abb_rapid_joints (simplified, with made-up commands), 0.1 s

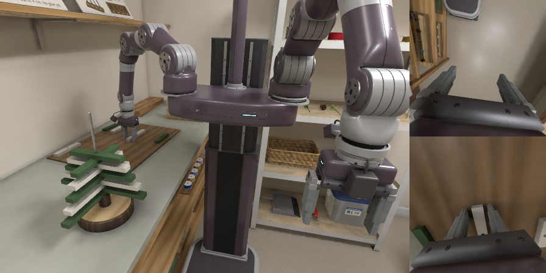R joints 123 63 25 73 1 19 62, -170 -542 23, 0 0 -100, -11 -99 0, 44. L joints 7 38 13 90 0 40 -7, 498 245 240, 0 0 -100, 0 100 0, 94. Torso joints 876. Base. Camera 867 81 531, -90 -19 -39, -22 98 2
T_ROB_R: MoveAbsJ [123.3,63.0,25.0,73.3,1.1,18.5,61.9], v10, fine, tool0;
T_ROB_R: g_MoveTo 43.8;
T_ROB_L: MoveAbsJ [7.5,37.9,12.7,89.6,-0.1,39.9,-7.4], v10, fine, tool0;
T_ROB_L: g_MoveTo 94.0;
Set_torso [876.1];
Set_base [0.0,0.0,0.0];

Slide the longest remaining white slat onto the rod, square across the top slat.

T_ROB_R: MoveAbsJ [123.3,63.0,25.0,73.3,1.0,18.6,62.0], v10, fine, tool0;
T_ROB_R: g_MoveTo 3.8;
Set_base [0.2,-0.1,0.0];
